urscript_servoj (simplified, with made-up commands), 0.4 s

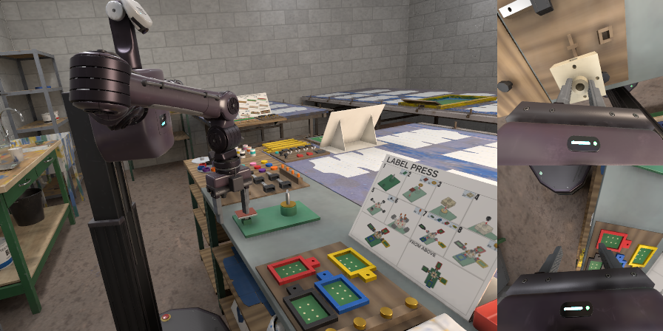R joints 127 69 -136 130 -74 2 -159, 353 -289 211, 0 0 -100, 82 57 0, 70. L joints 88 98 -114 126 -69 -15 -67, 278 388 120, 0 0 -100, -5 -100 0, 29. Torso joints 813. Base. Camera 429 -1050 575, -3 96 -29, 100 0 -9
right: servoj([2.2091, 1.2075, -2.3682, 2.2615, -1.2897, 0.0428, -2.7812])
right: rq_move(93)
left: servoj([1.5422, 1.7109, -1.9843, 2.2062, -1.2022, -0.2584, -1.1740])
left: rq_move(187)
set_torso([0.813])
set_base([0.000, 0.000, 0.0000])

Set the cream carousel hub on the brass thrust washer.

right: servoj([2.2105, 1.2130, -2.3695, 2.2656, -1.2909, 0.0397, -2.7820])
left: servoj([1.5942, 1.3397, -1.9043, 2.1799, -1.3065, -0.1775, -0.8109])
left: rq_move(206)
set_base([0.000, 0.000, 0.0003])
